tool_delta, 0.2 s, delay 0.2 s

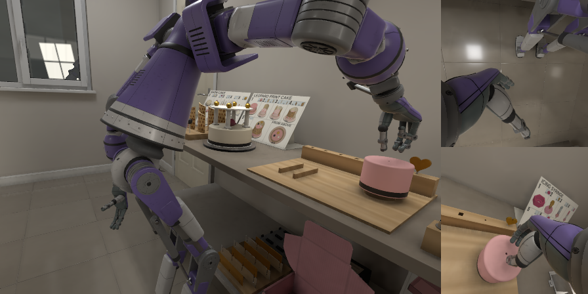R 475 126 627, 0 100 0, 99 0 16, 30, tips 15 24 125, 23 69 125, 6 70 126, -10 40 66. L -428 545 882, -22 40 -89, -25 -91 -35, 96, tips 15 12 123, 21 -106 124, 4 -106 125, -13 -107 122. Base. Camera 1079, 1 24 97, 100 -6 0

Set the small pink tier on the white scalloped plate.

R500499510500500500501t500500500m500500500 L500500500500500500500 B500500500
